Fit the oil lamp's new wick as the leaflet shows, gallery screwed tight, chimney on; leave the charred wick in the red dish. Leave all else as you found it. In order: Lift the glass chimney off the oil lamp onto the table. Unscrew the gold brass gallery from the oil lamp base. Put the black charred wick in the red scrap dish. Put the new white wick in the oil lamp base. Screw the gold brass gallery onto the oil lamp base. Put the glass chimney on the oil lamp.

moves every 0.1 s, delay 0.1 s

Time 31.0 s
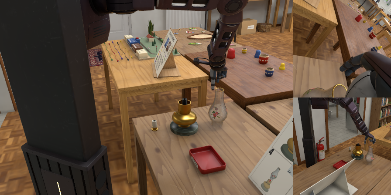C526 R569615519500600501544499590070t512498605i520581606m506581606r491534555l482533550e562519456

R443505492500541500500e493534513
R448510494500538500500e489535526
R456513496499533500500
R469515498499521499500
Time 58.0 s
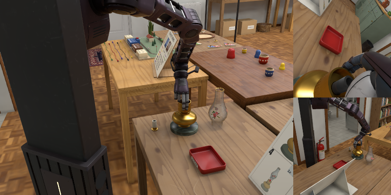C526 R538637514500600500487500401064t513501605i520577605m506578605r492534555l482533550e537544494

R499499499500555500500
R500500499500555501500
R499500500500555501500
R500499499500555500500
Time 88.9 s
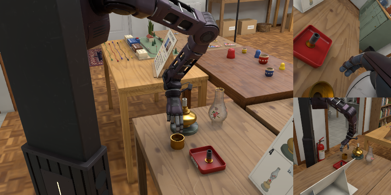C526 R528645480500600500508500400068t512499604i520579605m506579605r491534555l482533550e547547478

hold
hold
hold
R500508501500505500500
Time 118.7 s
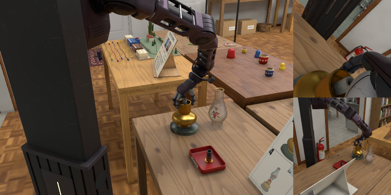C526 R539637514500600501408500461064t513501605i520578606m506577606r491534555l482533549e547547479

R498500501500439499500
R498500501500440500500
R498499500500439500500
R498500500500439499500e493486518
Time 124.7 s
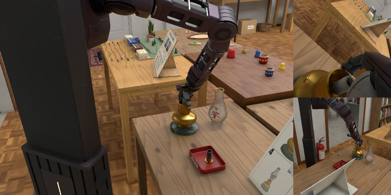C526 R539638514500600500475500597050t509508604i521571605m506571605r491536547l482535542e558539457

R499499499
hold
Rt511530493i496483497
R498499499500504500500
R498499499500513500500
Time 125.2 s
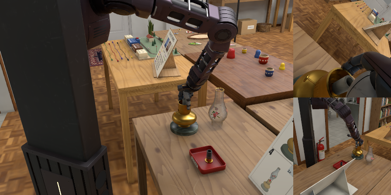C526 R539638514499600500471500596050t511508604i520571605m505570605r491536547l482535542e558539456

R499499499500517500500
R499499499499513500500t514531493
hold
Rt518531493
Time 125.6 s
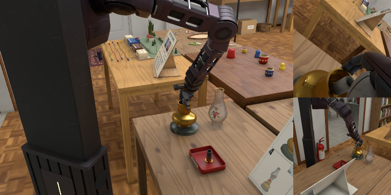C526 R539638514499600500486500599049t507508604i520570605m506570605r491536547l482535542e558538457

hold
Rt514527495i497486498m499486497
Rt507511500i499494500m499494499
Rt500499500i500501500m500501500
Rt500497500i500503500m500503500
R499499499500502499500t500496500i500504500m500504500
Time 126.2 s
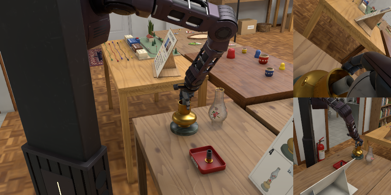C526 R539638514499600499486500599053t507507604i520572605m506572605r491536547l482535542e558538458

R499499500t502490500i499509500m500509500r500499503l500499503
Rt504494500i499507500
Rt504498500i500501500m499502500r500499506l501498505
Rt503501500m499498500r500500504l500499502
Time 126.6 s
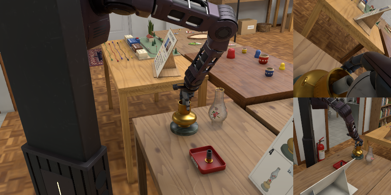C526 R539638514500600500488500599069t510499604i520580605m506581605r491535549l481534545e558538458

Rt502501500r500500502l501498503
Rt501501500i500499500r500500502l501499502
hold
R499500500r500500502l500500501
hold
R499499500l500500501
R499493500r500499501
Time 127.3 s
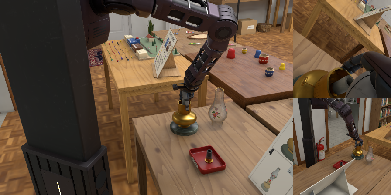C526 R539638514500600499488500599064t512501604i520578605m505578606r491534555l482532549e558538458

R499486500500499500500
R499474500500497500500
R499464500500495500500
R505459501500493500500
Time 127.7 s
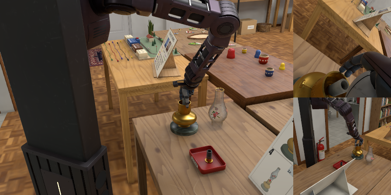C526 R539633514500600500486500599064t512501604i520578605m505578606r491534556l482532550e559533457

R514460502500493500500
R529466504500492500500
R544474505500492501500
R555481506500491500500
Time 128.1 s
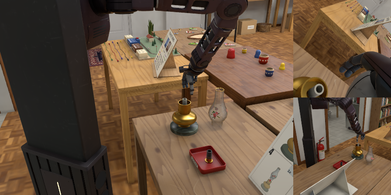C526 R544617515500600500477500597064t512501604i520578605m505578606r491534556l482532550e562520455

R558488506500491500500e500508494
R556493506500491500500e498519496
R550499504499492500500e496524504
R538502503e496520512
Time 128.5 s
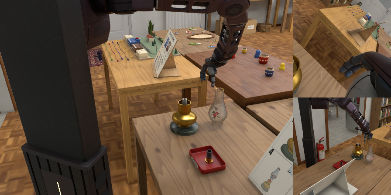C526 R567612518499600500465500594064t512501604i520578605m505578606r491534556l482532550e562521453

R525504503500498499500
R513503502
hold
R500500499500500500500
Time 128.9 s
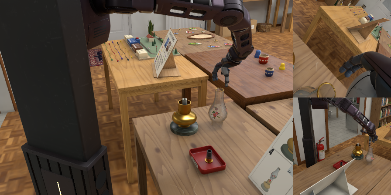C526 R579613519499600500461500592064t512501604i520578605m505578606r491534556l482532550e561527457

hold
hold
hold
R498499500
Rt500505500i500496500m500497500
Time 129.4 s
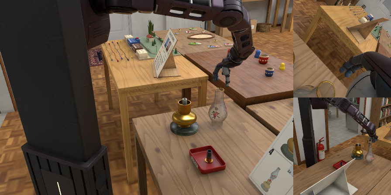C526 R579613519499600500461500592064t512501604i520578605m505578606r491534556l482532550e561528457

R498506501t500506500i500494500m500495500
R498515502500500499500m500495500
R498524502t500503500i500498500m500499499
R499527501t501512500i499494500m500495499r500500498l500501499
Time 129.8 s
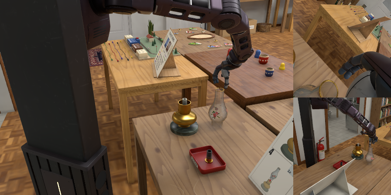C526 R579617519500600500461500592054t512506604i520572605m505573605r491534556l482532550e560530458

R499525500t500501500i500499500m500498500r501500500l500501500
R498518500t500498500i500501500
R498510500r500500501
Rt500497500
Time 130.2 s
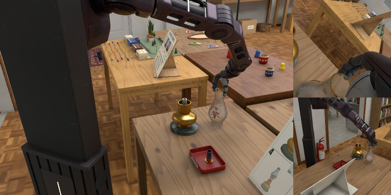C526 R579626520500600500460500592049t513509604i520571605m505571605r492533555l482533550e557538463

hold
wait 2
Rt500504500i500496500m500496500
Rt500505500i500495500m500495500
Rt500505500i500495500m500495500
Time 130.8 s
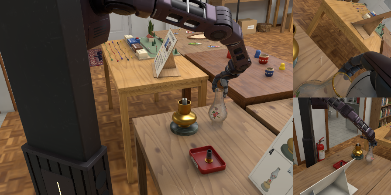C526 R579627520500600500461500592050t513508604i520571605m505570605r492533556l482533550e556539463

Rt500505500i500495500m500495500
Rt500504500i500495500m500495500
Rt500504500i500495500m500495500
Rt500499500i500501500m500495500
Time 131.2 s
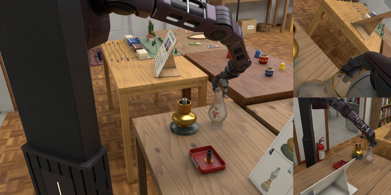C526 R579627520500600500461500592039t513513605i520565605m505564605r492533556l482533550e556539463

Ri500501500m500497500
Rt501513498i499493499m500495498r500500499l501500499
Rt502528493i499486497m500490496r500500497l501500498
hold
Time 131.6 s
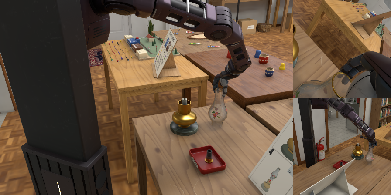C526 R579627520500600500461500592036t513514604i520563605m505560605r492533555l482533549e556539463

R499493500500497500500t503528492i499486497m500488496l500500498
R498486500500494500500r500500498l500500498
R499477500501486499500r500500498
R498472499501478499500i498485497r500500498l500500498
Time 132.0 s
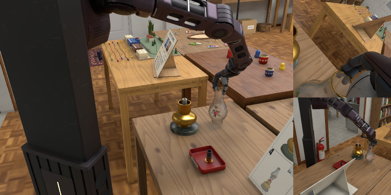C526 R579624520500600500455500590033t512516604i521563605m505560605r492533552l482533547e557538463

R497467499500471500500t503530490i498483496m500487495r500500498
R494465499499467500500t504533488i497481495m499485494r500500498l500501498
R491464499499466500500t504537486i497479494m499483493r500501498
R488465499500466500500l500501498
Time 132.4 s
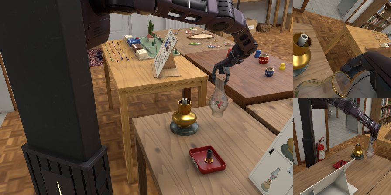C526 R578611519501600500424501565033t512516604i520563605m505560605r492533550l482534545e558533466

R485466499500465500500r500501499
R482468498499465500500r500501499
R478470497499465500500e500477511
R474472498500465501500e498469514
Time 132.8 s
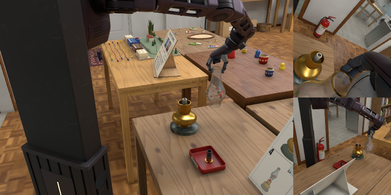C526 R573599519501600500403501524032t512516604i520563605m504559605r492535548l482535543e558526470

R471474497500465501500e497464519
R470477496499466500500r499501499
R467480495499465500500e493468516
R466484495499465500500e492472515
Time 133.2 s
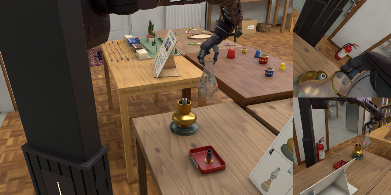C526 R562590518501600500403501477032t512516604i520563605m504559605r491535547l482535543e557513476

R465486495500465500500e492475515
R465489496500466500500
R465492496500467500500
R467496496499469500500
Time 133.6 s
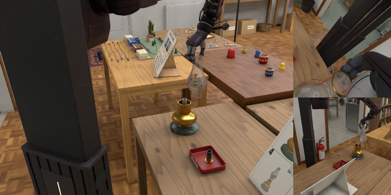C526 R549585516501600501424501435032t512516604i520563605m504559605r491536547l482535543e554503481

R471499496499473500500
R475502496499477500500
R483507498500483500500
R492511499500489501500
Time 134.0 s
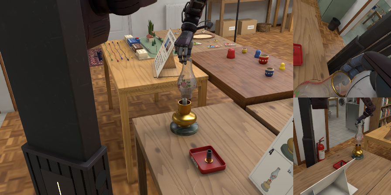C526 R539585514501600500452500412032t512516604i520563605m504559605r491536547l482535543e550499486

R497512499500495501500
R499510499
hold
hold
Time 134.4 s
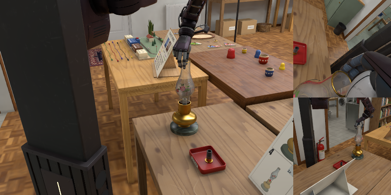C526 R538590514500600500458500409032t512516604i520563605m504559605r491536547l482535543e549502488

R498499500
hold
hold
R499499498501500499500
R498499496502500498500
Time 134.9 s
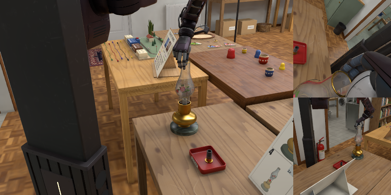C526 R538590514500600500458500409032t512516604i520563605m504559605r491536547l482535543e549502489

R496499494504500498500
R495500493505500498500
R495500493505500498500
R496500493504500497500
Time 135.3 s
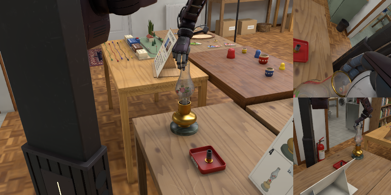C526 R537591512502600505458506409032t512516604i520563605m504559605r491536547l482535543e550501486

R496500493504500497500
R496500493505500498500e506498488
R496500493505500498500e506498488
R496501493504500498500e506499488
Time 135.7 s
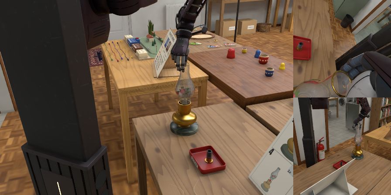C526 R536591510505599512459513410032t512516604i520563605m504559605r491536547l482535543e552499483

R496501494504500498500e505500490
R496502496e504503493
Re504506494
R498501498
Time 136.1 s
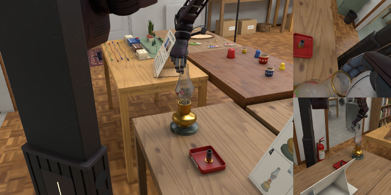C526 R535592508507598516459518411032t512516604i520563605m504559605r491536547l482535543e554499479

R498500497e504505493
R497500496e503505495
R497500497e504506493
R498501500499500500500
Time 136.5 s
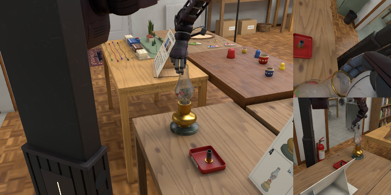C526 R535593507507598516459518411032t512517604i520563605m504559605r491536547l482535543e555501477

R500502502498500501500
R501502505497500501500
R501502505497500501500
R502502505497500501500i497478493m501485494
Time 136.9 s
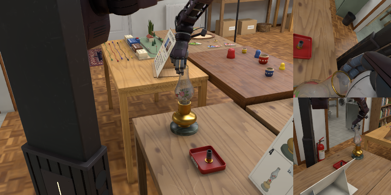C526 R536594508506599513459514410032t512517604i520563605m504559605r491536547l482535543e555503478

R501502505497500501500
R501502505497500501500
R501502505497500501500
R501502505497500502500
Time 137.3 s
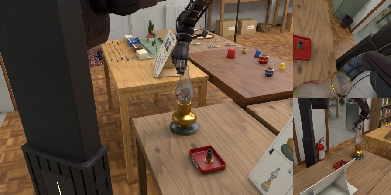C526 R536595510504600509458510410032t512516604i519563605m505559605r491536547l482535543e554505481

R502502505497500501500
R501502504497500501500
R501502505497500501500
R500502504497500501500
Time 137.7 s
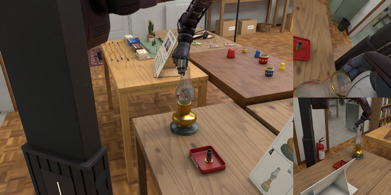C526 R537596512502600504458505409032t512516604i519563605m505559605r491536547l482535543e553508484

R501503504497500501500
R501503504
R500503503498500500500
R499501501499500500500
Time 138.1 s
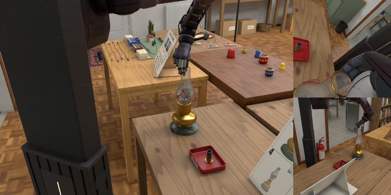C526 R538597514501600501458501409032t512516604i519563605m505559605r491536547l482535543e551510487

hold
R500501499
hold
R499499500
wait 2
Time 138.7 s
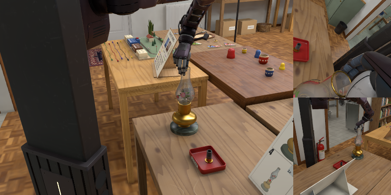C526 R538597514500600500458500409032t512516604i519563605m505559605r491536547l482535543e551511488

hold
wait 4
Rt504533488i499481495m500486495
R499500499t502516496i499491498m500494498
R499501499t500499500i499500500m500501500
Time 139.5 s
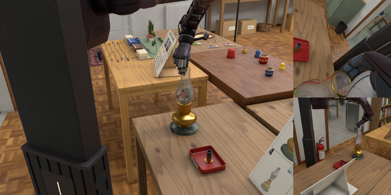C526 R538597514500600500458500409032t512516604i520563605m505559605r491536547l482535543e550511488

Rt500498500i499502500m500503500
R499501499t500496500i500504500m500504500
Rt501488499i500513500m500513500r500499502l500499502
Rt501476499i500524499m500524500r500498505l500499503
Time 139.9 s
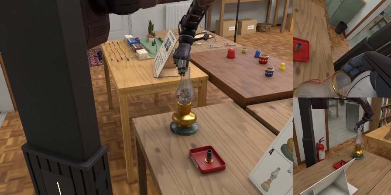C526 R538598514501600500458500409041t512512604i519567605m505563605r491536547l482535543e551511488

Rt501482499i500515500r500500504
Rt500491500i501507500r500500502l501499504
Rm500503500r500500502
Rl501499503
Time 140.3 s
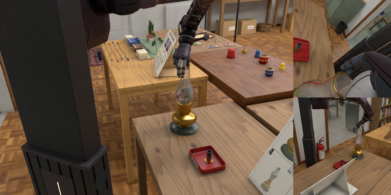C526 R538598514501600500458500409081t512492604i520586605m505586605r491534552l482533547e551511488

Rr500500502
Rr500500502
R499495500
R499489500r500500501
R498478499r500500501
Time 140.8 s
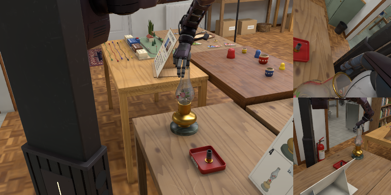C526 R538597514501600500458500409080t512493604i520586605m505586605r491534554l482532550e551511488

R498468499e501474494
R494459495e499463493
R489455491e498459490
R479459481e501465483
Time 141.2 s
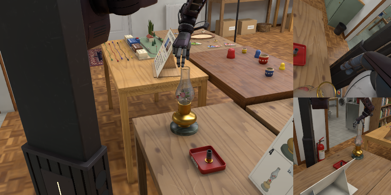C526 R537584513501600500458501409080t512492604i520586605m505586605r491534555l482532550e551501485

R471465473e503470478
R467476469e503478479
R468485470e503485482
R474493476499500501500e502492489
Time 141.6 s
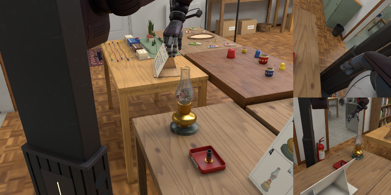C526 R527571503501600501458501409080t512492604i520586605m505586605r491534555l482532550e552488478

R480496483
R488499490
hold
hold
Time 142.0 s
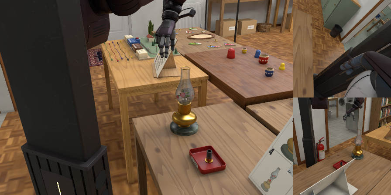C526 R520570497501600500458500409080t512492604i520586605m505586605r491534555l482532550e552486474

hold
hold
hold
hold
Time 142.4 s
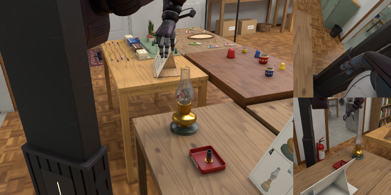C526 R520570496500600500458500409080t512492604i520586605m505586605r491534555l482532550e552486474

R498500500
hold
hold
hold
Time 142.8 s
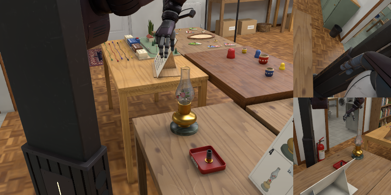C526 R520570497500600500458500409080t512492604i520586605m505586605r491534555l482532550e552486475

done
